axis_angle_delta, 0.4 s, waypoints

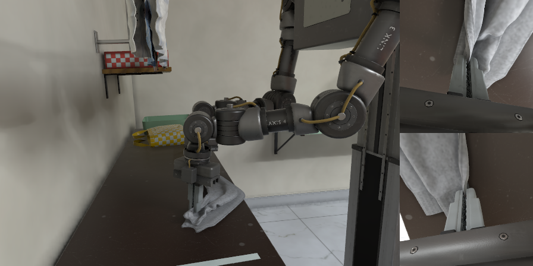R 469 -183 831, 9 0 -100, 97 21 9, 3. L 525 88 831, 9 0 -100, -76 65 -7, 3. Base. Camera 605 752 1162, -15 -97 -20, -99 16 -4

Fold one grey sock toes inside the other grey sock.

right position: -0.2 0.0 0.1; gripper: 0.4
left position: -0.2 0.1 0.1; gripper: 0.4
base: 0.0 0.0 0.0
